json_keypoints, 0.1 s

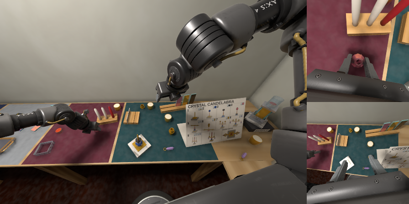R 467 -163 1215, 48 3 -88, 7 -100 0, 64. L 618 272 890, 33 -10 -94, -28 -96 0, 37. Base. Camera 130 -20 1522, 71 -18 -68, -25 -97 0
{"right": {"points": [409.3, -166.7, 1320.6, 464.1, -121.4, 1215.2, 469.7, -205.3, 1215.6]}, "left": {"points": [578.1, 283.3, 1002.3, 609.8, 244.6, 889.6, 625.9, 298.8, 889.7]}, "base": [0.0, 0.0, 0.000]}

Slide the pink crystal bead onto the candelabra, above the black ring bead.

{"right": {"points": [409.6, -167.4, 1320.5, 464.5, -122.0, 1215.1, 470.0, -205.9, 1215.4]}, "left": {"points": [554.3, 239.9, 1023.7, 584.3, 202.8, 910.6, 600.4, 252.1, 910.6]}, "base": [-0.1, 0.0, 0.000]}
